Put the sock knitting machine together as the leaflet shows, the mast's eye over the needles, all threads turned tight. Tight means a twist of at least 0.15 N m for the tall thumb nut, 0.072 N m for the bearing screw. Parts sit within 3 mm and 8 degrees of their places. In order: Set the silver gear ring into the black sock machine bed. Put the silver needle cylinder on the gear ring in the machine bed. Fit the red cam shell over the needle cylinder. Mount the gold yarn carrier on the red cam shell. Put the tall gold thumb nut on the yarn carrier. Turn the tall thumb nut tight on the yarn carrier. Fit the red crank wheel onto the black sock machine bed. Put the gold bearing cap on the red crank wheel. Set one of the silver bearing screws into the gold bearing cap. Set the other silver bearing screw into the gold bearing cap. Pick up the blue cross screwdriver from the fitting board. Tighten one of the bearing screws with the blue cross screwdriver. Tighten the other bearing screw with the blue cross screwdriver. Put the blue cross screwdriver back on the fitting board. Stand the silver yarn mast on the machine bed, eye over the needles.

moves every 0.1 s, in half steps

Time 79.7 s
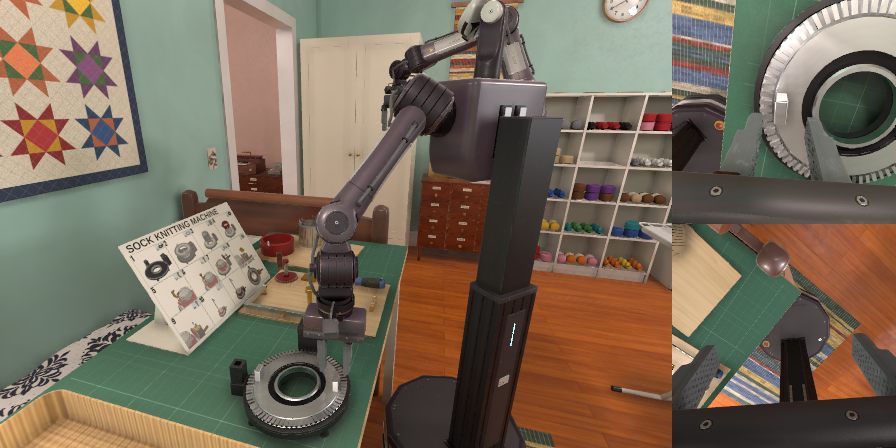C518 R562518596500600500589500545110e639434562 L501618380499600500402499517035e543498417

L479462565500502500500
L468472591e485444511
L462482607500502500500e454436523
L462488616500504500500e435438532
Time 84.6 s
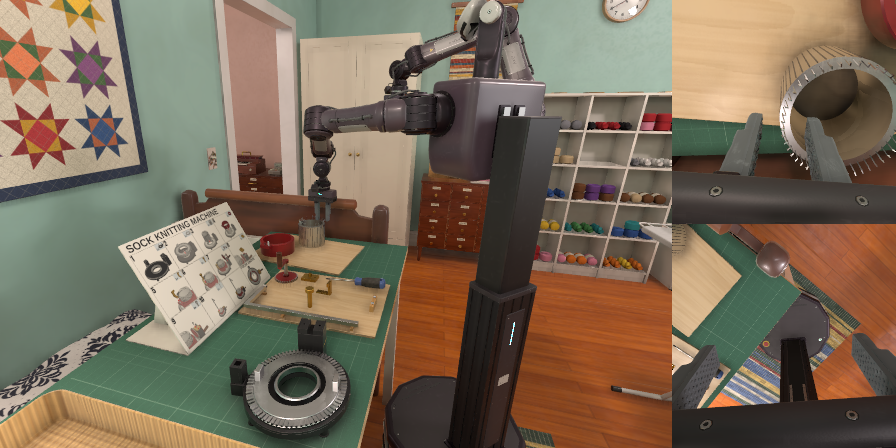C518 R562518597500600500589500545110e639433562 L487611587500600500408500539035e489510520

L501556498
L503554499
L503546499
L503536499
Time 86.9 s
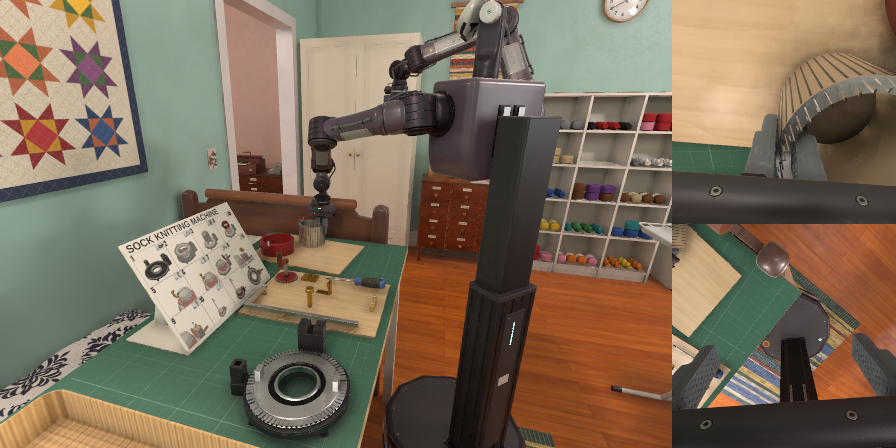C518 R562518597500600500589500545110e639433562 L487624587500600500408500539011e492517523

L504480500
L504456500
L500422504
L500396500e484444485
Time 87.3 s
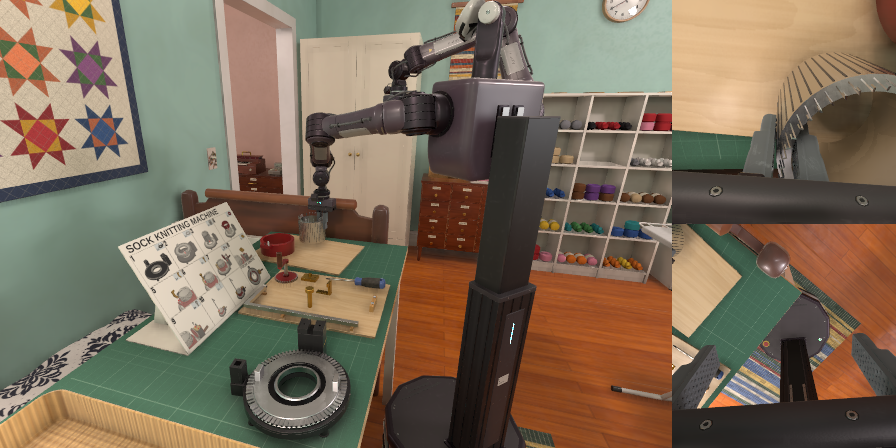C518 R561518597500600500589500545110e639433562 L487616587501600499408502539017e490514521

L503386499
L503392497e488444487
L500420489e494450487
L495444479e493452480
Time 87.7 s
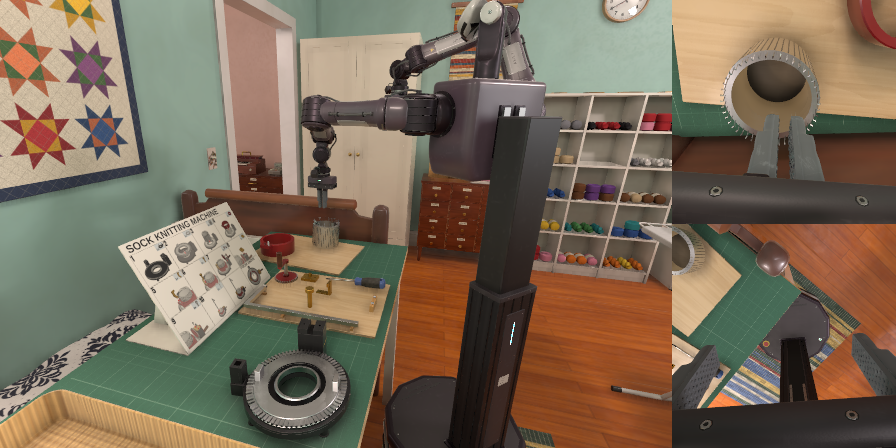C518 R562518596500600500589500545110e639433562 L487593586500600500408500539001e487501516

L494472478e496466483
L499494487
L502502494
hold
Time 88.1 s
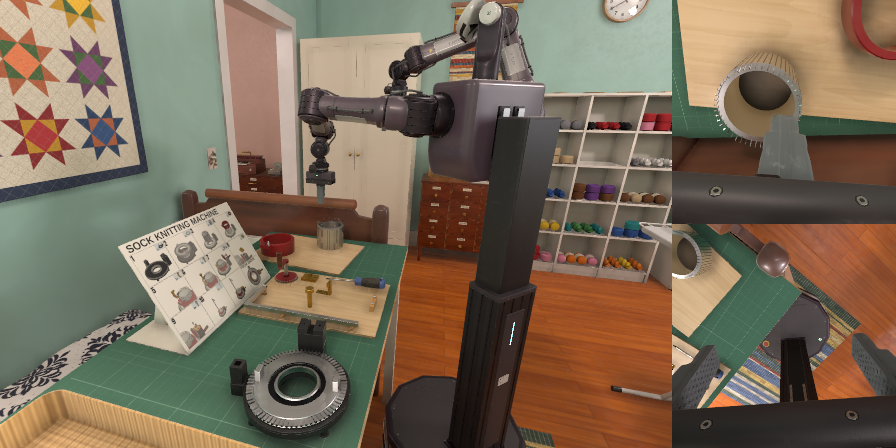C518 R561518597500600500589500545110e639434562 L486590583500600500408500539000e486497513

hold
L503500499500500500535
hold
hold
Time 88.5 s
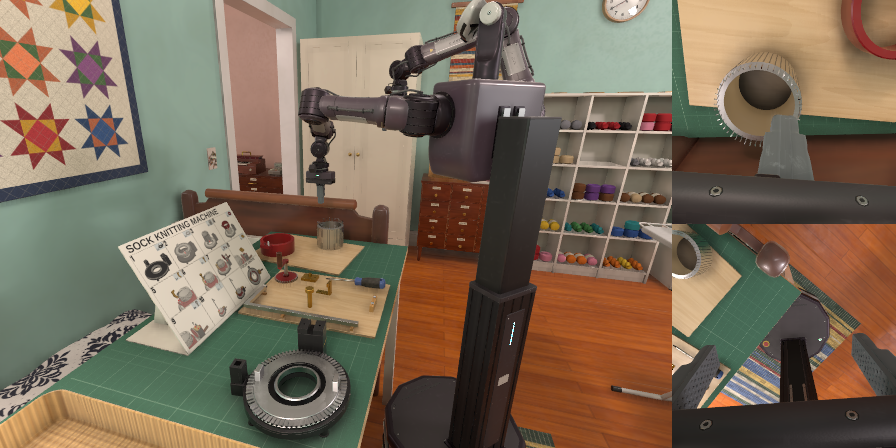C518 R562518597500600500589500545110e639434562 L486590584500600500408500539000e486497514

hold
hold
hold
L505500498
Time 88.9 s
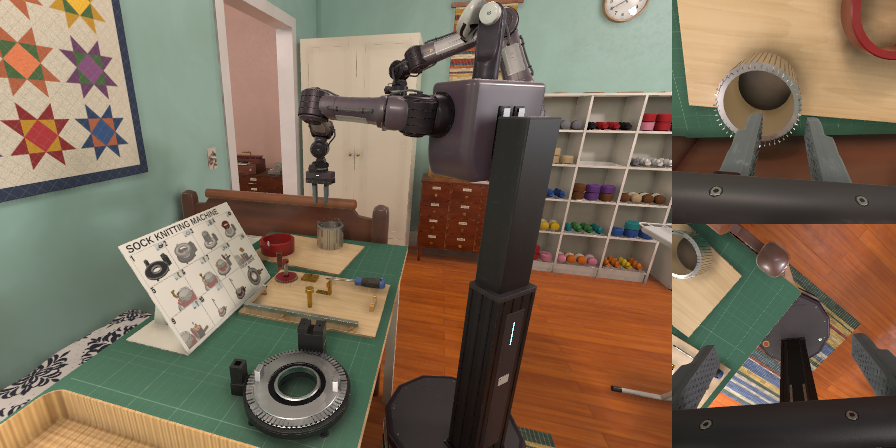C518 R562518597500600500589500545110e639434562 L486590584500600500408500539035e486497514

hold
R504504500 L505502498
R509518504500506500500 L520512497
R515538510500516500500 L543522495
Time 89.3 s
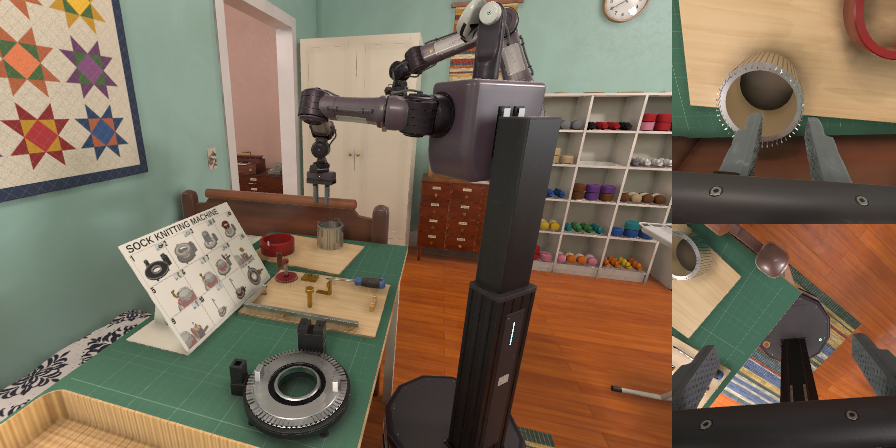C518 R562520597500600500590500543110e639434562 L487591583500600500408500539035e486498514

R523562518500530500500 L569526493
R531582525500542500500 L587526492
R536594529499554502500e500532571 L580532493
R535600531501564503500e506546588 L559542493
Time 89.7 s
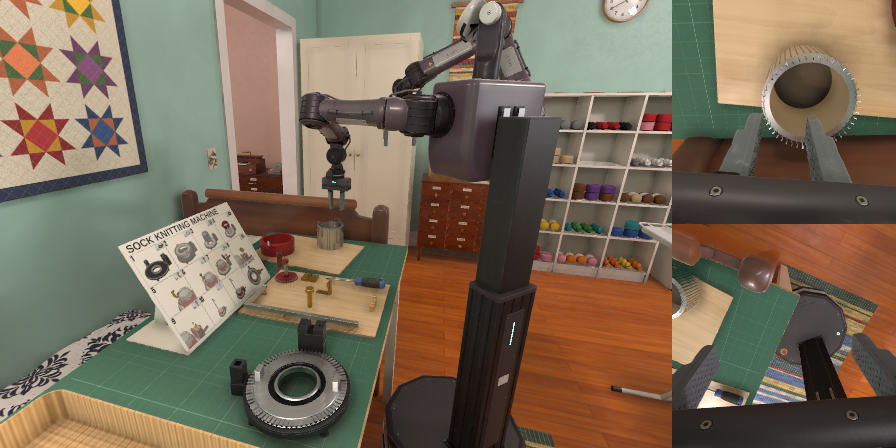C518 R568536602500600499599500513110e639438574 L503597582500600500408500539035e487501516

R533598530502566501500e505554590 L532544495
R532594528500566500500e508564587 L510538496
R531592525500568500500e514576589 L501524496
R531594525500566500500e516586584
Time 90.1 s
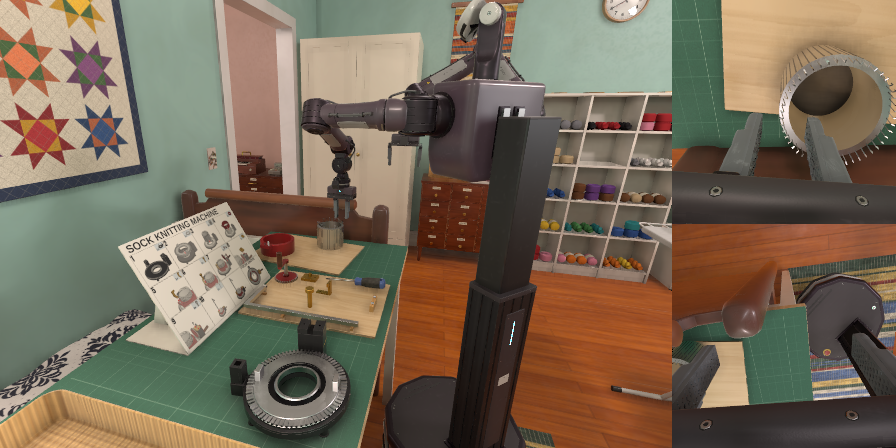C518 R574558609500600499592500462110e642453594 L507605581500600500408500539035e488505517

R534596529502566501500e514582568
R538598530502564501500e516584558
R534592529500554500500e513580548
R529584524500544500500e517576539
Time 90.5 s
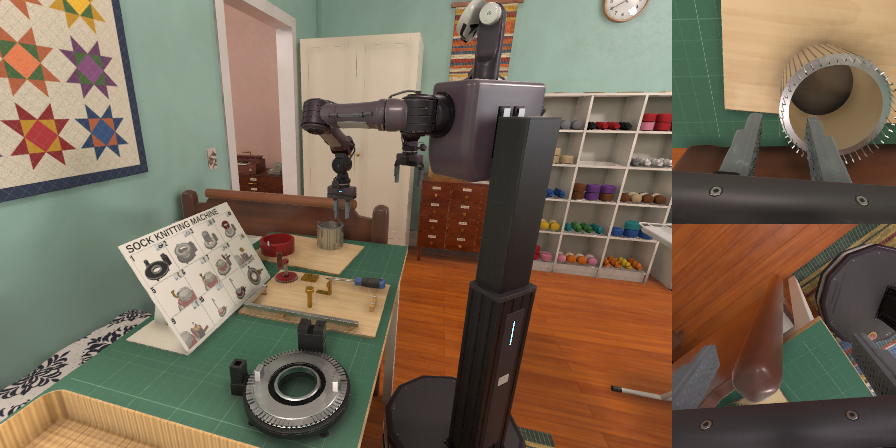C518 R581579616500600499565500424110e646472608 L507605581500600500408500539035e487505517

R521562517502530501500e512556524
R515540510502516501500
R507518503502506501500
hold
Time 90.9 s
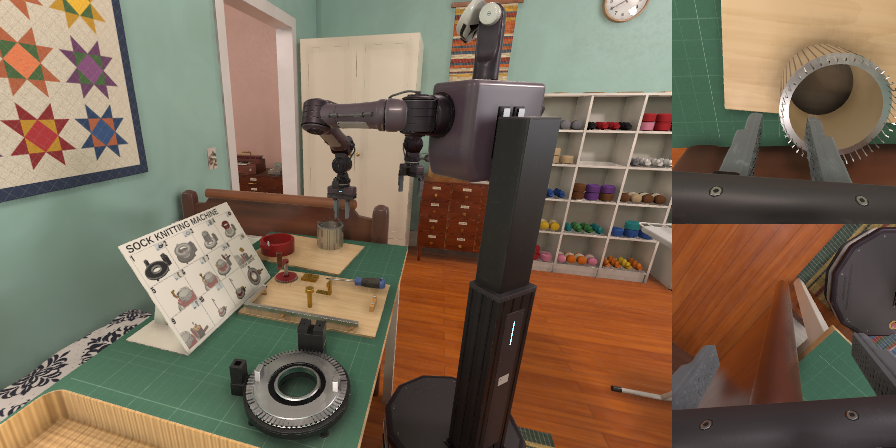C518 R584588619500600500552500415110e648480611 L507605581500600500408500539035e487505517

R501500498500500500500
hold
hold
hold
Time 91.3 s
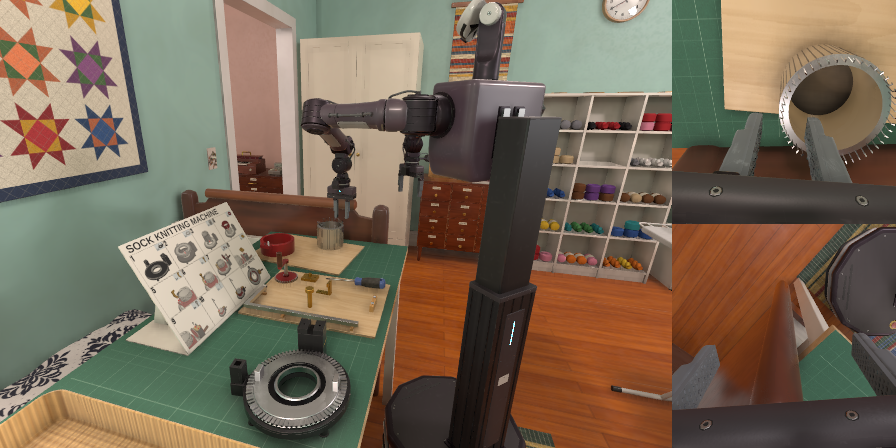C518 R584588619500600500552500414110e648480611 L507605581500600500408500539035e487505517

hold
hold
R505502498
hold
R505502498
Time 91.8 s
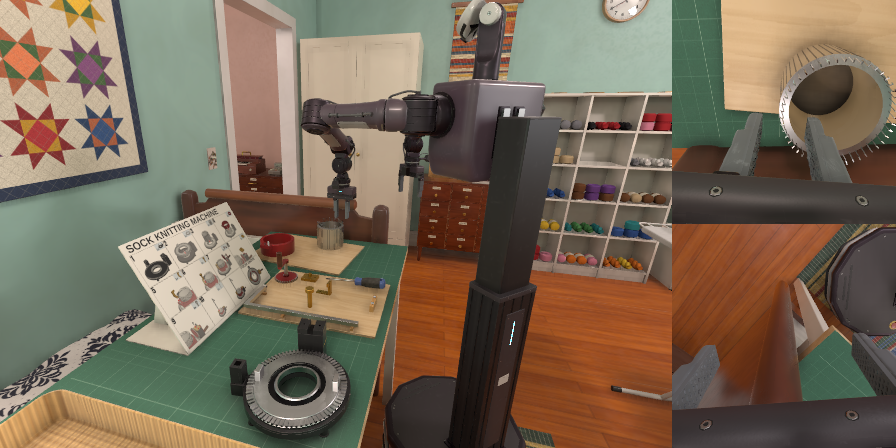C518 R584588619500600500552500415110e648480611 L507605581500600500408500539035e487505517

hold
hold
L501518498
L501536498
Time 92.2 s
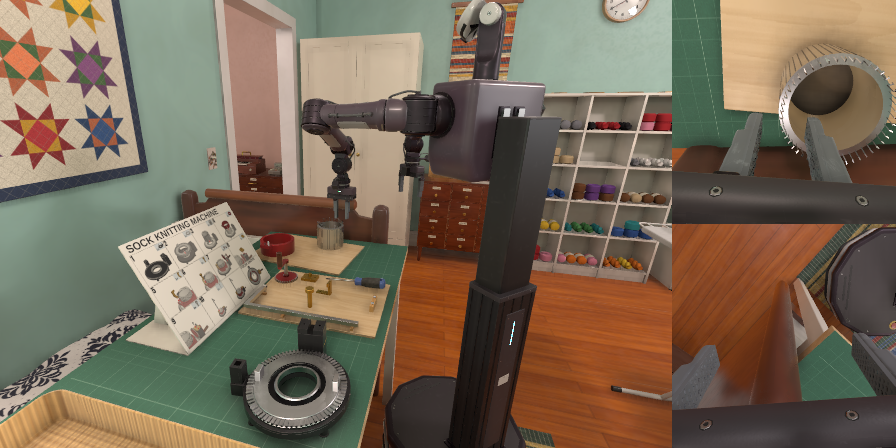C518 R584588619500600500552500415110e648480611 L507606581500600500408500539035e488505518

L501550498501502503500e508514518
L501556498
L501556498500500500500
L503550499
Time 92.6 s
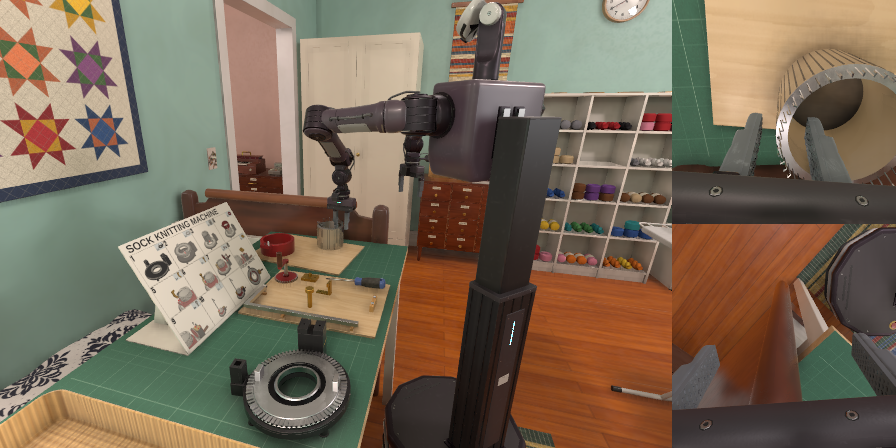C518 R584588619500600500552500415110e648480611 L507618581500600500408500540035e489510520

L503540499
L501528498
L503516499
hold
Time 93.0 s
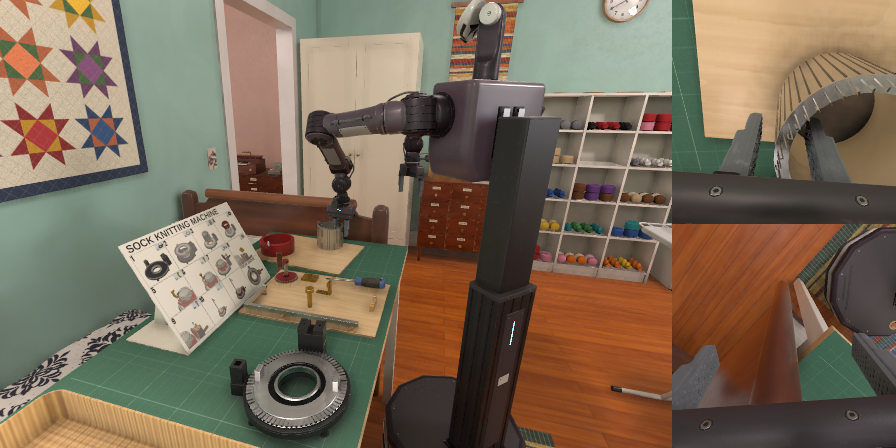C518 R584588619500600500552500415110e648480611 L507624581500600500408500539035e490514522

hold
hold
L503500499500500500465
hold
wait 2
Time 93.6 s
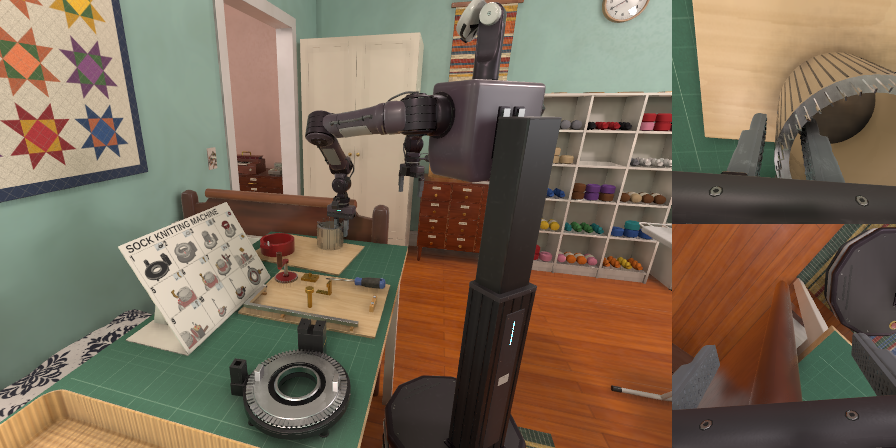C518 R584588619500600500552500415110e648480611 L507624581500600500408500539021e490514522

hold
L501500498
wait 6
L501500498
hold
L501500498
hold
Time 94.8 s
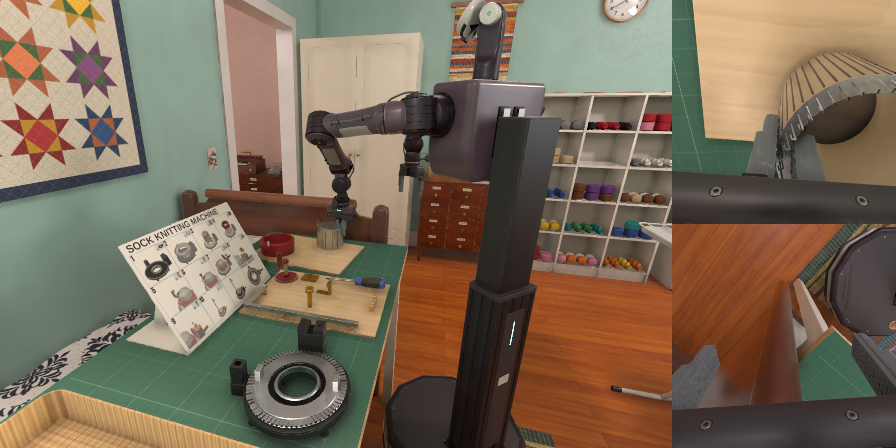C518 R584588619500600500552500415110e648480611 L507624581500600500408500540009e490514522

hold
L501480498
L501454498
L501420503e490456487
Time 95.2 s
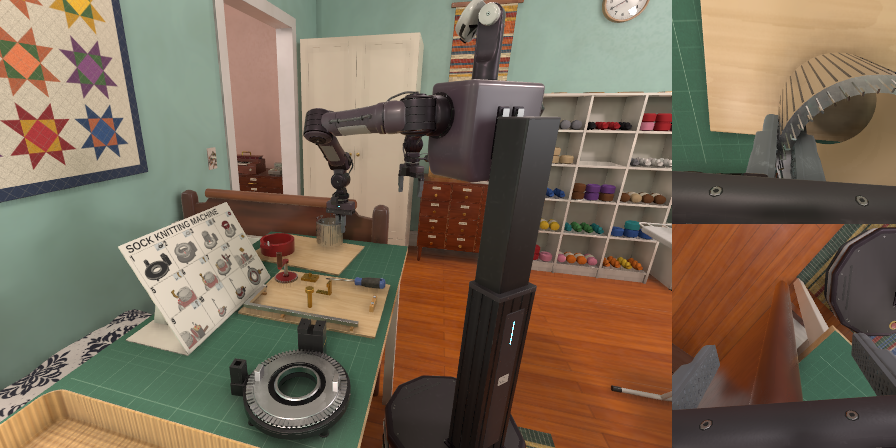C518 R584588619500600500552500415110e648480611 L506618581501600499408501539009e489512520

L504392500e488444480
L504384500e491444479
L503392497e494450483
L500414489501500503500e495458481
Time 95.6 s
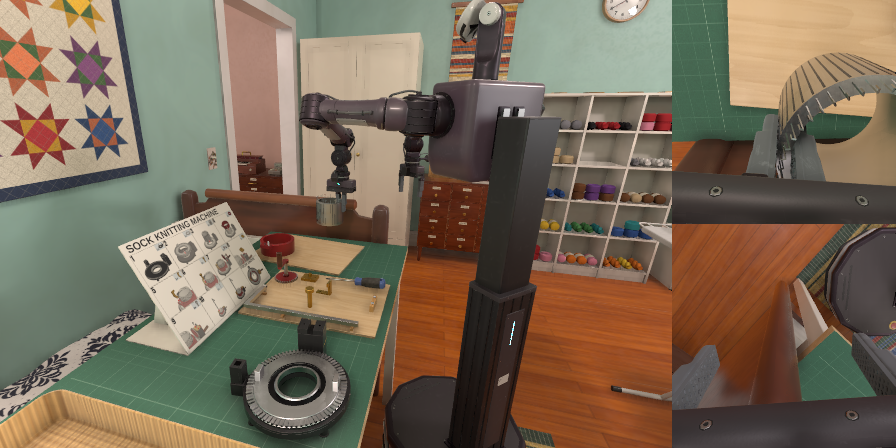C518 R584588619500600500552500415110e648480611 L507595580501600500408501539009e487501515

L494436478e496456477
L480458447501498503500e488468448
L469472417e483490418
L465482393501498503500e485498393
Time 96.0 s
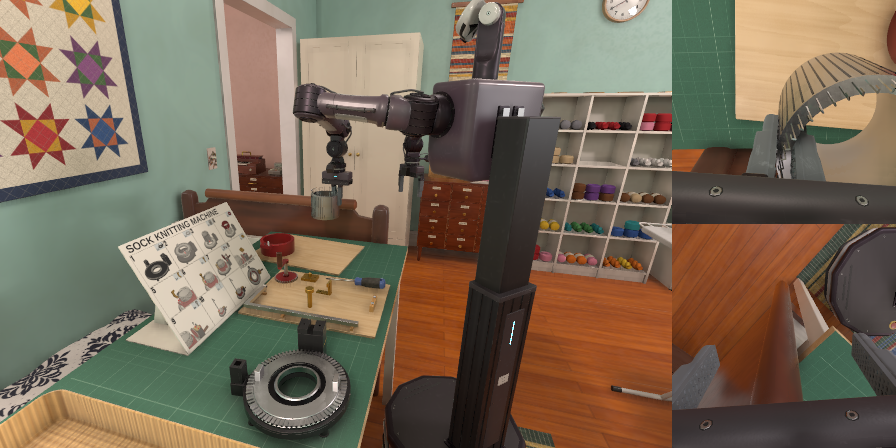C518 R584588619500600500552500415110e648480611 L501587567500600500408500538009e484496502

L464488385501496503500
L466492381499496502500
L471494389499496502500
L483496424
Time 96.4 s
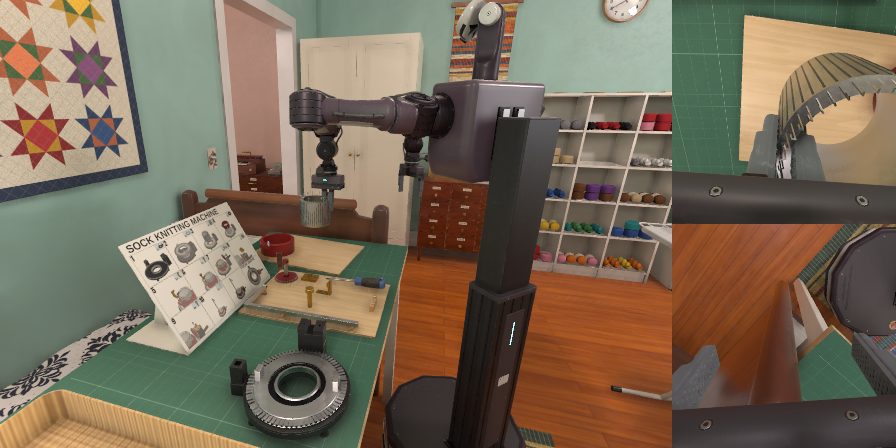C518 R584588618500600500552500415110e648480611 L494586541501600500406501535009e484500473

L492496460
L496494477
L495494479
L495496474502498505500
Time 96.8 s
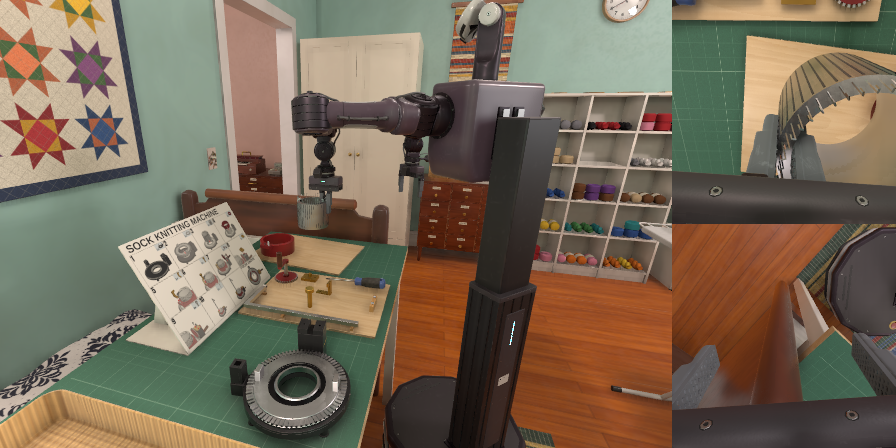C518 R584589619500600500552500414110e649481611 L492586536501600500407501535009e487503465

L496496473
L497496471
L498496473
Re496500499 L498496473e510494480
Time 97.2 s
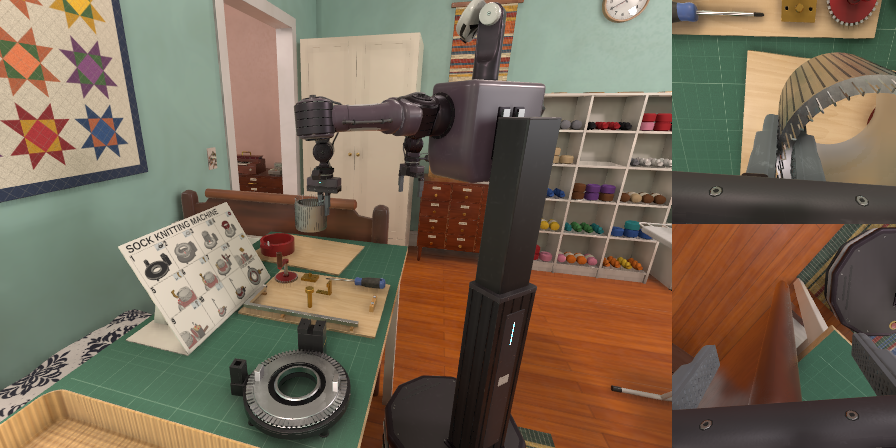C518 R584588619500600500552500415110e648480611 L491586530500600500406500535009e489505458

L489494446501498503500e524488451
Re496496499 L483494401501496503500e552478413
Re496500499 L480492376501494503500e572460400
L483492370500494504500e581438414
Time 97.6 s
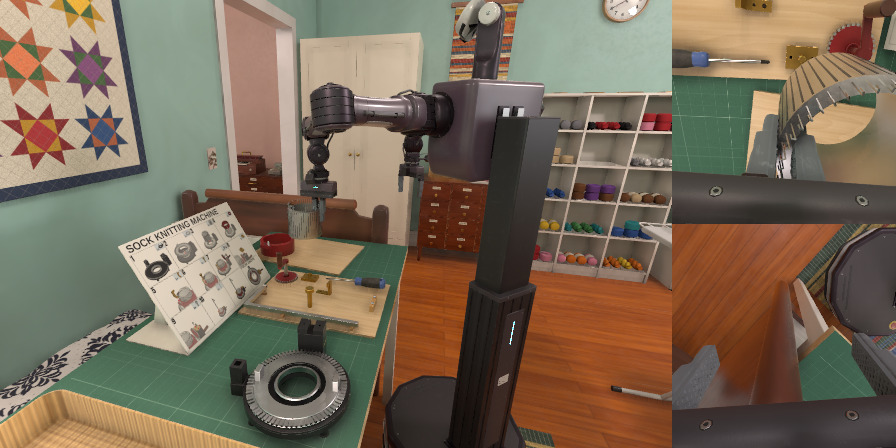C518 R584588619500600500552500415110e648480612 L487586508501600501405500532009e501500441

L485492376500494504500e582420436
L488492379499496504500e585420448
L489492382500496504500
L494492379500494504500
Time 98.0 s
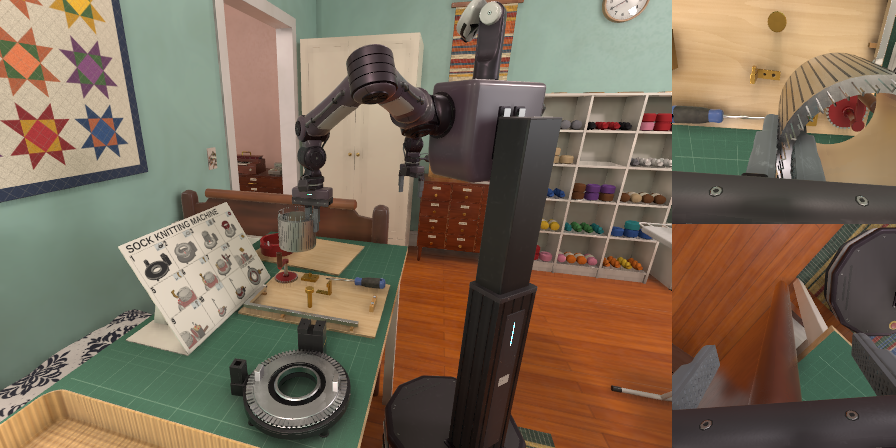C518 R584589619500600500552500415110e648481612 L484585481500600500404500529009e520484428

L497492376500494504500
L500494375501494503500
L501494399
L504494437e532492495
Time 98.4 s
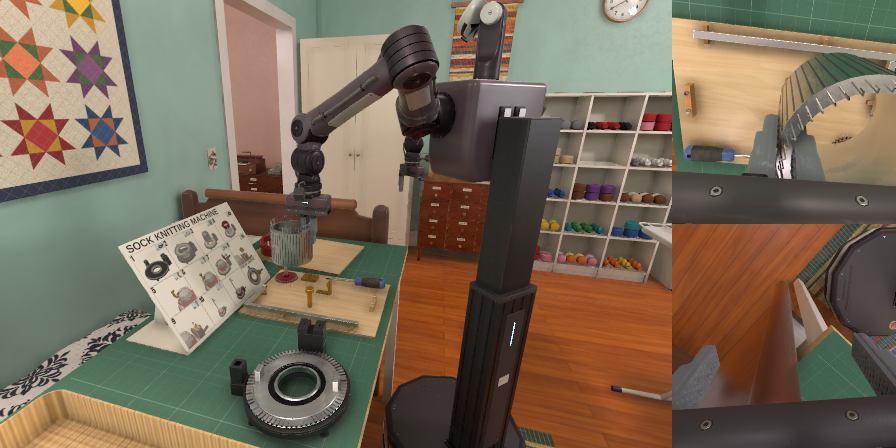C518 R584588618500600500552500415110e648481612 L484584457500600501403500526009e537477423

L504494458499498504500e520498497
L503494465e517486505
L505496461e500440532
L505496459500498504500e476398566
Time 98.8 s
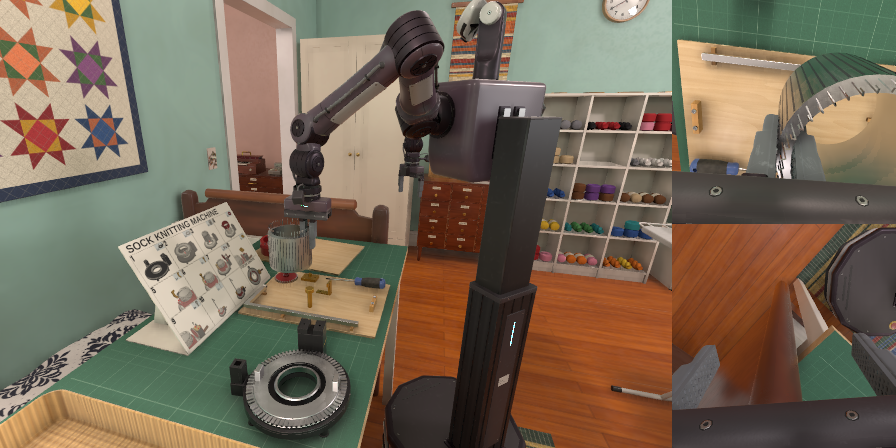C518 R584588619500600500552500415110e648481612 L484584449500600500403500525009e539471425

L507494449e461392588
L509492435501496503500e463418582
L509492422e479454554
L510494409500496504500e487478532
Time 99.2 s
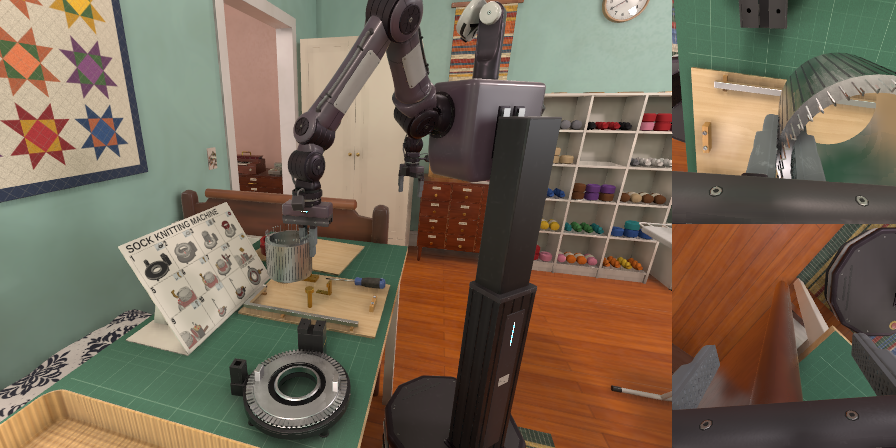C518 R584589619500600500552500415110e648481612 L485584434500600501403500523009e532454440

R503500497 L516494390500496504500e478488528
L521492377499496502500e465494529
L523492376499496504500e456506524
L525492378499496504500e472520500
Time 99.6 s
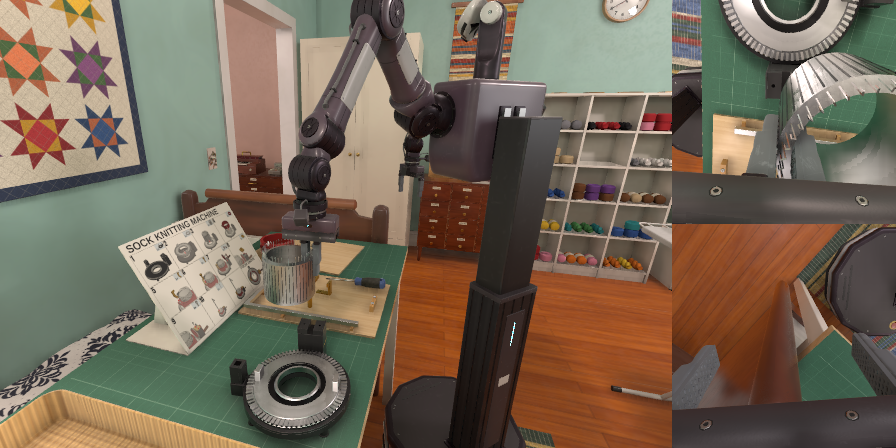C518 R584588619500600500552500415110e648481612 L489583408500600501402500521009e524453445

L528492380499496504500e496530473
L529498384499496504500e509534461
L531506396e513540456
L524518419499498504500e515542457
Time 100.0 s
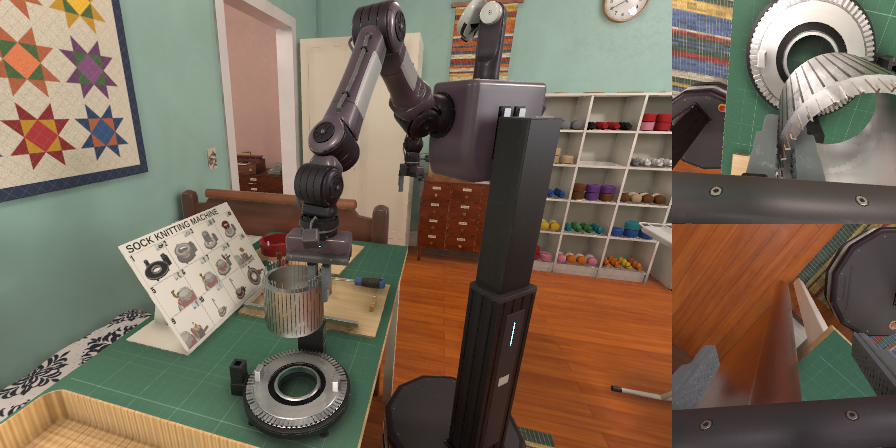C518 R584588619500600500552500415110e648481612 L494584386500600501402500519009e524462438

L515534452e508542462
L508554480e501544470
L501578496e505556465
L499590502e526568452
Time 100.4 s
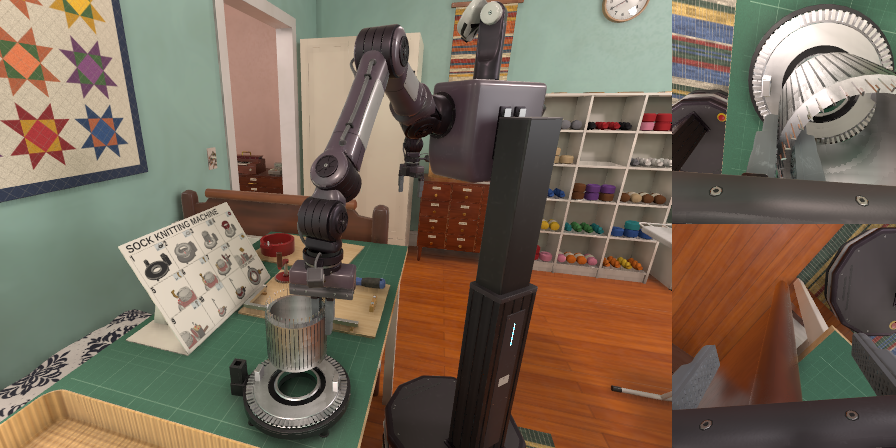C518 R584589619500600500552500415110e648481612 L495599379500600500402500518009e524474430

L501584503e540572449
L504566500e538564459
L506544500500498504500e528548472
L504524501e517530483
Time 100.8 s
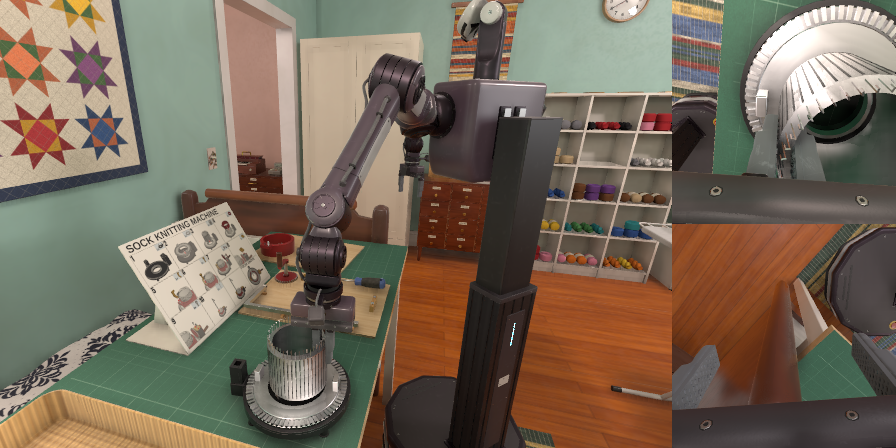C518 R584588618500600500552500415110e648481612 L496613379500600500401500517009e531488422

L500508504e507512492
Le503502499
hold
hold
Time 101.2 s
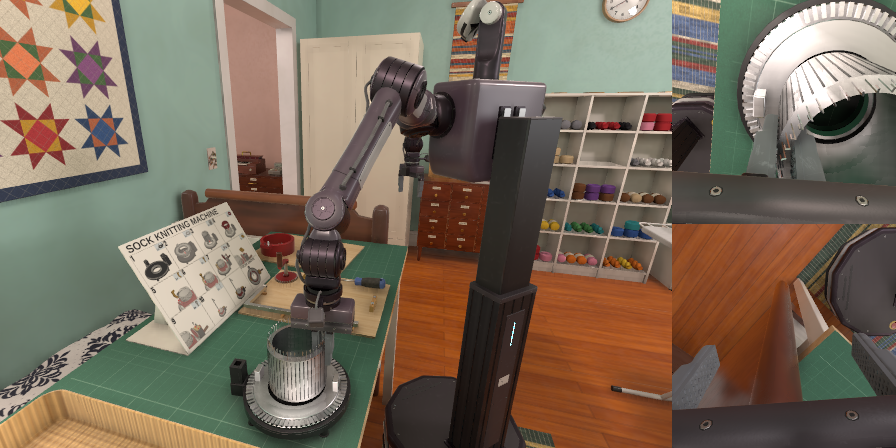C518 R584588619500600500552500415110e648481612 L495614379500600500402500517009e532490421

L503496499501500503500
hold
L503496499
hold
L502498501
L500500500499502502500
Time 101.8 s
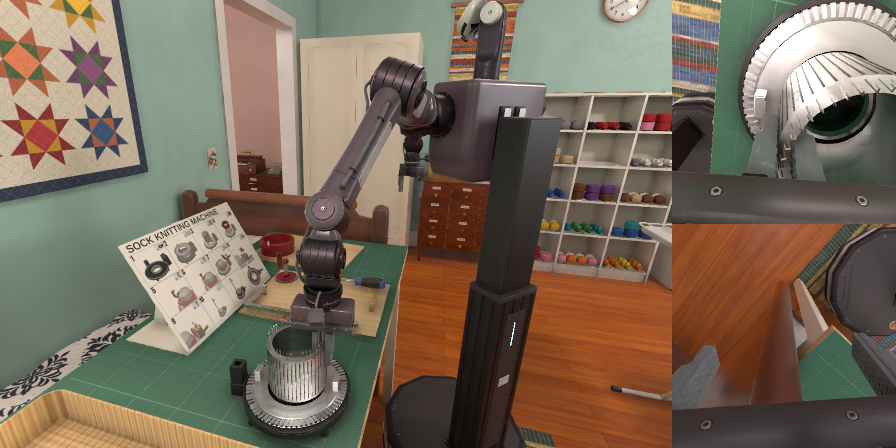C518 R584588619500600500552500415110e648481612 L496614379500600500402500517009e532490421

L497504501e501508496
L498506499e504510495
L501506498e507510494
L503504499e509506495
